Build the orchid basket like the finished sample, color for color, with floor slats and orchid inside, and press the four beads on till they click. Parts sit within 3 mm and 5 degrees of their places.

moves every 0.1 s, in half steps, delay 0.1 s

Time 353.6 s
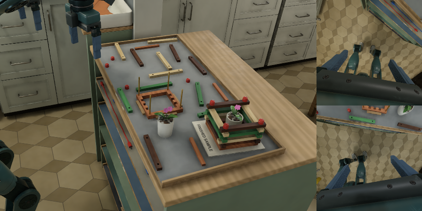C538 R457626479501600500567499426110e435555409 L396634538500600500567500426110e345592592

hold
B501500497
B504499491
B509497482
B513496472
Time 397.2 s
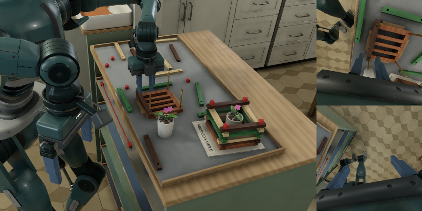C538 R467626367500600499468499405110e396555352 L502666485500600500594500534031e502611561

L513470413
L513490413500504500500
L513504413
L513510413
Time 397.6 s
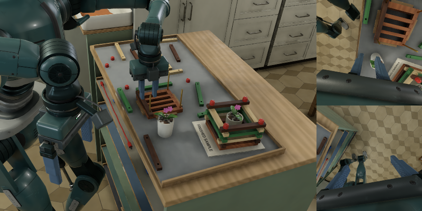C538 R467626367500600499468499405110e396555352 L504662469500600501595500532031e509609547

L513526413498502499500
L514544413498504499500
L513560417
L511568423500502500500
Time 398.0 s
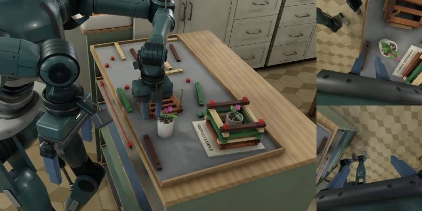C538 R467626367500600499468499405110e396555352 L506669450500600500595500531031e513612527

L509570443500502500500
L507566466498502499500
L504552484
L501536496
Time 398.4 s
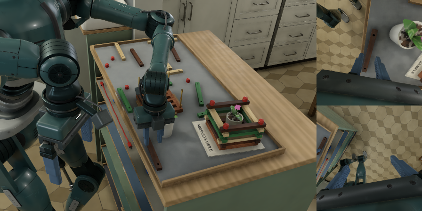C538 R467626367500600499468499405110e396555352 L508683439499600501596500530031e511620514

L500518500
hold
hold
L500518500
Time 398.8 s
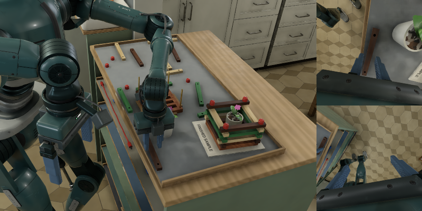C538 R467626367500600499468499405110e396555352 L508686439500600500596500530031e511622514

L498532499500502500500
L498528499
L500512500
L500504500
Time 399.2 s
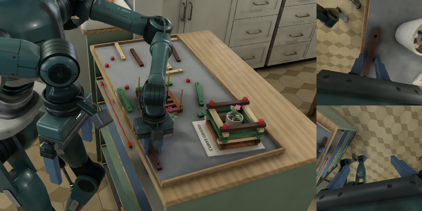C538 R467626367500600499468499405110e396555352 L508691439500600500596500529031e510624513

hold
L500500500500500500469
hold
hold
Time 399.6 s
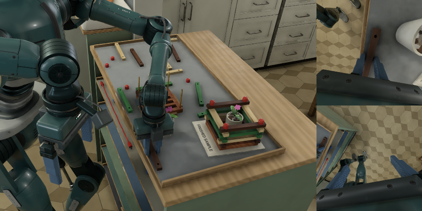C538 R467626367500600499468499405110e396555352 L508692439500600500596500529016e510625513

hold
hold
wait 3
L500488500
L500472500
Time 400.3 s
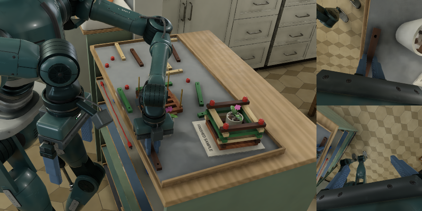C538 R467626367500600499468499405110e396555352 L508691439500600500596500529015e510624513

L500450500
L499432502
L502420505
L505416515
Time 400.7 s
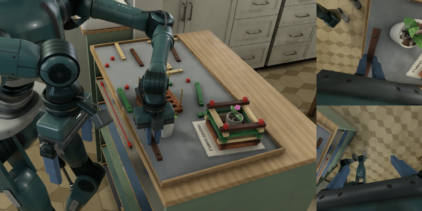C538 R467626367500600499468499405110e396555352 L508677439500600500596500529015e512618515

L511416537500498500500
L517422562
L523438584500498500500
L529460597502496501500
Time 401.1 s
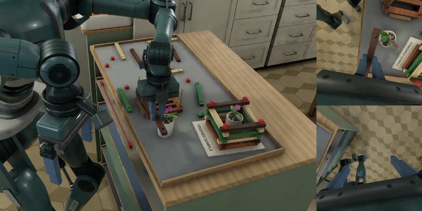C538 R467626367500600499468499405110e396555352 L511662449500600499596500530015e513611523

L530480604e485482599
L530494604502498501500
L530500606500496500500
L528500603
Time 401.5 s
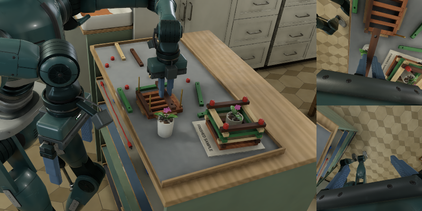C538 R467626367500600499468499405110e396555352 L518658474500600500595500532015e508607549

L530502604502498501500
L529508601502498501500
L529520597500496500500
L526530587
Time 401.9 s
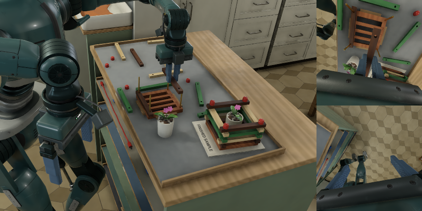C538 R467626367500600499468499405110e396555352 L524659494500600500594500534015e501607563

L518528565
L510520540502498501500
L506510517
L502504505
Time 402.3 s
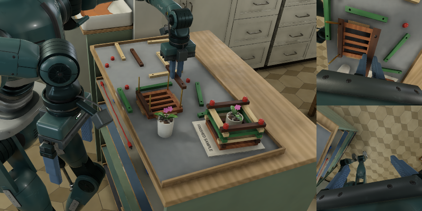C538 R467626367500600499468499405110e396555352 L528665506500600500593500536015e493608573

hold
hold
L500504500
L500508500
L500510500
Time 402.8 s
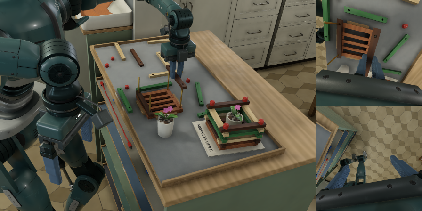C538 R467626367500600499468499405110e396555352 L528665506500600500593500536015e493609573

L500508500
L500510500
L500512500
L500510500
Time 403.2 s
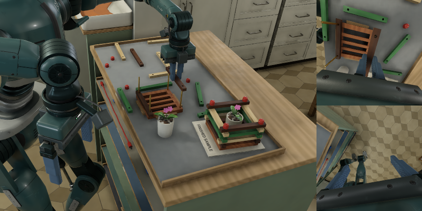C538 R467626367500600499468499405110e396555352 L528667506500600500593500536015e493609573

hold
hold
hold
L500514500
